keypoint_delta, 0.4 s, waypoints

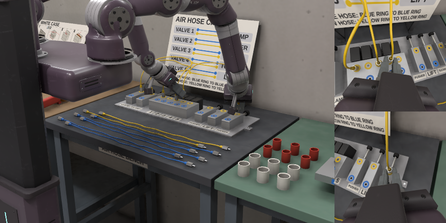R 250 541 1516, 14 73 67, 98 -2 -19, 13. L 41 532 1659, 60 73 34, 50 0 -87, 13. Base. Camera 621, -1 34 94, 100 2 0

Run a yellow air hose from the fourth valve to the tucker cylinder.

R499500501513500497486501502 L499500501493500512506500489 B500500500
